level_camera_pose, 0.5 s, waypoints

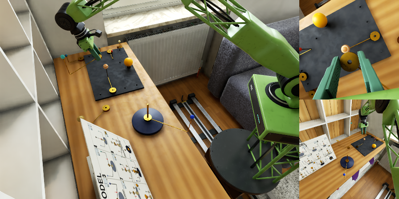R -260 611 835, 37 93 7, 17 0 -99, 37. Base. Camera 786, 1 75 66, 100 -1 0
R435653459537593507517500401037 B500500500

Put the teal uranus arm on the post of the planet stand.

R467649421537592492478500402000
